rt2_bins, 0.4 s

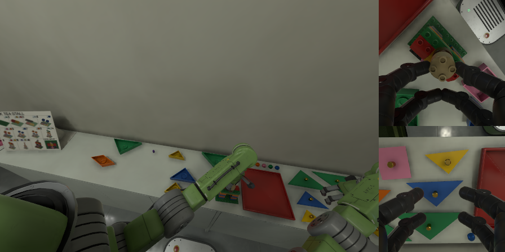R 417 -599 175, 1 0 -100, -1 100 0, 43, tips 19 -30 147, 18 29 146, -18 29 146, -18 -29 146. L 415 -139 157, 0 0 -100, -73 68 0, 25, tips 19 21 146, 18 -20 146, -18 -5 140, -18 5 140. Base. Camera 114 12 822, 71 13 -70, 18 -98 0

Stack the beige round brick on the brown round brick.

0 128 128 128 128 128 128 167 128 128 128 128 128 128 128 128 128 128 128 128 129 127 124 128 128 128 234 128 128 128 128 128 128 128 128 128 128 128 128 128 128 128
